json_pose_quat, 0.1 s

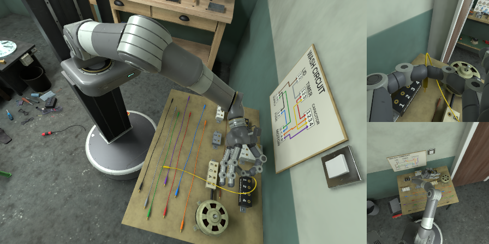R 807 119 194, 79 -53 -30, -53 -84 7, 0, tips 0 -12 158, 30 95 176, 0 6 160, -30 95 176. Base. Camera 706 -200 760, -31 45 -84, 71 70 11
{"arm": {"position": [0.807, 0.119, 0.194], "rotation": [0.192, 0.779, -0.205, 0.560], "gripper": 0.000, "thumb": [0.000, -0.012, 0.158], "index": [0.030, 0.095, 0.176], "middle": [0.000, 0.006, 0.160], "ring": [-0.030, 0.095, 0.176]}, "base": [0.000, 0.000, 0.000]}

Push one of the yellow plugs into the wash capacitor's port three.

{"arm": {"position": [0.850, 0.125, 0.168], "rotation": [0.179, 0.784, -0.185, 0.565], "thumb": [0.000, 0.000, 0.150], "middle": [0.000, -0.013, 0.148]}}
